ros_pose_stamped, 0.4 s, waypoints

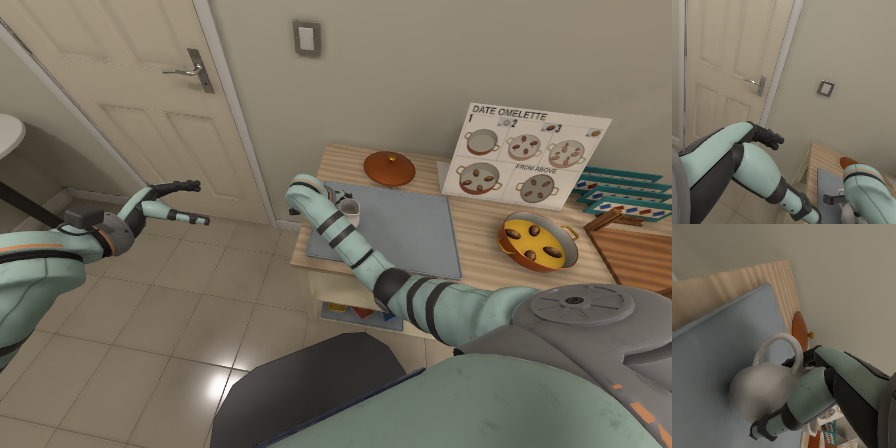R 494 -215 67, -32 -40 -86, 77 -64 1, 72, tips 14 -2 105, 20 83 106, 6 81 106. L 452 108 286, 13 -89 -45, -99 -16 3, 81, tips 13 10 103, 18 -89 104, 3 -89 105. Base. Camera 117 -25 604, 54 -22 -81, -34 -94 4
right_pose: {position: {x: 0.4935, y: -0.2153, z: 0.0670}, orientation: {x: 0.873, y: 0.408, z: -0.240, w: 0.117}}
right_gripper: {position: 0.0718}
right_thumb: {thumb_x: 0.0141, thumb_y: -0.0022, thumb_z: 0.1048}
right_index: {index_x: 0.0198, index_y: 0.0830, index_z: 0.1062}
right_middle: {middle_x: 0.0058, middle_y: 0.0814, middle_z: 0.1062}
left_pose: {position: {x: 0.4516, y: 0.1084, z: 0.2861}, orientation: {x: 0.652, y: -0.546, z: 0.392, w: 0.351}}
left_gripper: {position: 0.0806}
left_thumb: {thumb_x: 0.0127, thumb_y: 0.0103, thumb_z: 0.1033}
left_index: {index_x: 0.0178, index_y: -0.0890, index_z: 0.1043}
left_middle: {middle_x: 0.0034, middle_y: -0.0895, middle_z: 0.1053}
base: {forward: 0.0000, left: 0.0000, turn_left: 0.000}

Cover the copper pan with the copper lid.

right_gripper: {position: 0.0806}
right_thumb: {thumb_x: 0.0131, thumb_y: -0.0101, thumb_z: 0.1028}
right_index: {index_x: 0.0198, index_y: 0.0891, index_z: 0.1047}
right_middle: {middle_x: 0.0057, middle_y: 0.0897, middle_z: 0.1051}
left_pose: {position: {x: 0.4518, y: 0.1084, z: 0.2861}, orientation: {x: 0.652, y: -0.546, z: 0.392, w: 0.350}}
